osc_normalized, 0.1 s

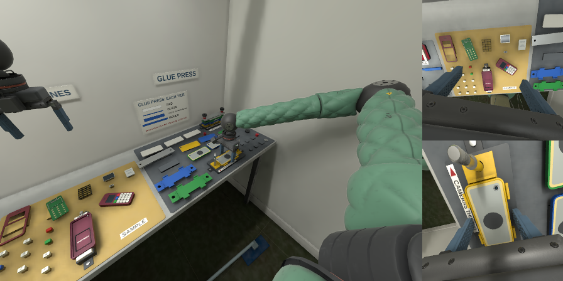R 643 -336 30, 0 0 -100, 96 29 0, 74. L 677 299 322, 0 0 -100, 0 -100 0, 110. Base. Camera 142 -34 551, 75 -31 -59, -38 -92 0

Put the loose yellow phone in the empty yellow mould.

[0.001, 0.001, 0.041, 0.000, 0.000, 0.000, -0.34, 0.000, 0.000, 0.000, 0.000, 0.000, 0.000, -1.00, 0.000, 0.000, 0.000]
